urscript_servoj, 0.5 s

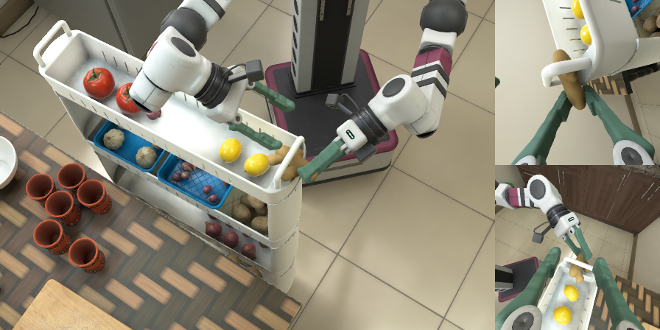R joints 56 58 60 -85 104 135, 523 -294 1135, 31 70 -65, 85 -50 -13, 56. L joints 72 -14 33 -128 52 -134, 571 -246 1017, 29 -84 -45, -30 36 -88, 18. Torso joints 706. Camera 986 -390 1985, -42 3 -90, 20 98 -5
servoj([0.9779, 1.0195, 1.0462, -1.4809, 1.8171, 2.3537]) # right
rq_move(112) # right
servoj([1.2525, -0.2489, 0.5685, -2.2266, 0.9158, -2.3420]) # left
rq_move(208) # left
set_torso([0.706])

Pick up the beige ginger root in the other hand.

servoj([0.9785, 1.0186, 1.0457, -1.4820, 1.8169, 2.3532]) # right
servoj([1.2564, -0.2395, 0.5745, -2.2240, 0.9289, -2.3368]) # left
rq_move(253) # left
